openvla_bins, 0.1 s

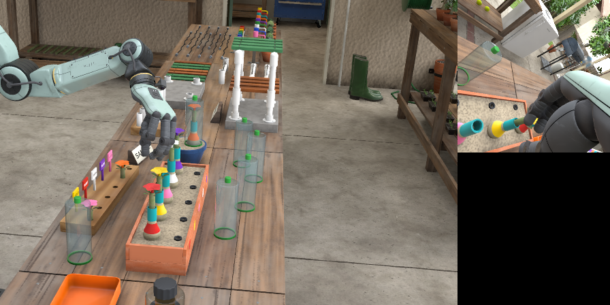R -193 -3 1595, -23 97 5, 70 20 -69, 23, tips 19 35 149, 31 77 150, 8 77 150, -13 48 80. Base. Camera 817, 5 -93 -37

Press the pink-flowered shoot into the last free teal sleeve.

110 130 130 128 130 129 81 127 125 128 128 131 128 128 131 128 128 128 128 128 128 128
